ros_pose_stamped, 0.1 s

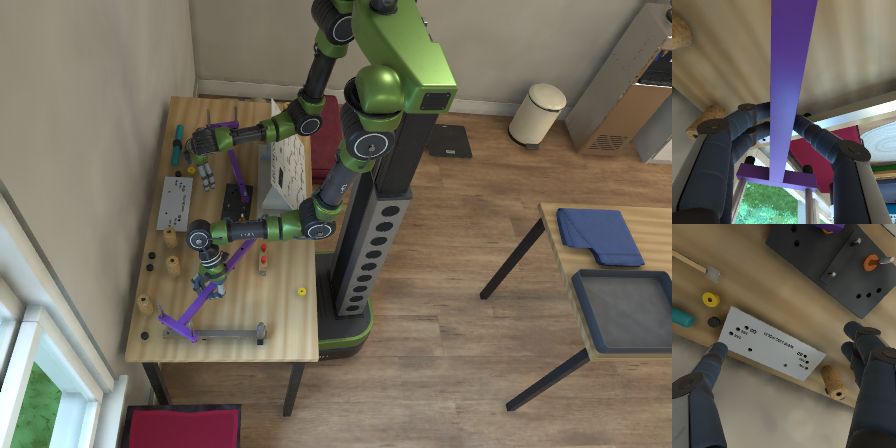R 504 -165 963, -1 1 -100, -49 87 1, 122, tips 0 -70 145, 12 69 147, -12 69 146. L 490 294 923, 21 13 -97, -78 63 -8, 15, tips 0 15 144, 12 -17 146, -12 -17 146. Base. Camera 429 1087 2446, -21 -55 -81, -98 16 15
right_pose: {position: {x: 0.5045, y: -0.1649, z: 0.9630}, orientation: {x: 0.252, y: -0.968, z: -0.006, w: 0.003}}
right_gripper: {position: 0.1223}
right_thumb: {thumb_x: 0.0000, thumb_y: -0.0702, thumb_z: 0.1455}
right_index: {index_x: 0.0115, index_y: 0.0691, index_z: 0.1466}
right_middle: {middle_x: -0.0115, middle_y: 0.0692, middle_z: 0.1465}
left_pose: {position: {x: 0.4897, y: 0.2939, z: 0.9233}, orientation: {x: -0.433, y: 0.893, z: 0.014, w: 0.126}}
left_gripper: {position: 0.0153}
left_thumb: {thumb_x: 0.0000, thumb_y: 0.0152, thumb_z: 0.1442}
left_index: {index_x: 0.0115, index_y: -0.0170, index_z: 0.1464}
left_middle: {middle_x: -0.0115, middle_y: -0.0174, middle_z: 0.1461}
base: {forward: 0.0000, left: 0.0000, turn_left: 0.000}

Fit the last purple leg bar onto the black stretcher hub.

right_pose: {position: {x: 0.5048, y: -0.1638, z: 0.9631}, orientation: {x: 0.252, y: -0.968, z: -0.005, w: 0.003}}
right_gripper: {position: 0.1218}
right_thumb: {thumb_x: 0.0000, thumb_y: -0.0706, thumb_z: 0.1455}
right_index: {index_x: 0.0115, index_y: 0.0690, index_z: 0.1467}
right_middle: {middle_x: -0.0115, middle_y: 0.0682, middle_z: 0.1465}
left_pose: {position: {x: 0.4897, y: 0.2948, z: 0.9247}, orientation: {x: -0.433, y: 0.892, z: 0.013, w: 0.125}}
left_gripper: {position: 0.0004}
left_thumb: {thumb_x: 0.0000, thumb_y: -0.0138, thumb_z: 0.1281}
left_index: {index_x: 0.0115, index_y: 0.0100, index_z: 0.1335}
left_middle: {middle_x: -0.0115, middle_y: 0.0087, middle_z: 0.1343}
base: {forward: 0.0094, left: -0.0538, turn_left: 0.055}
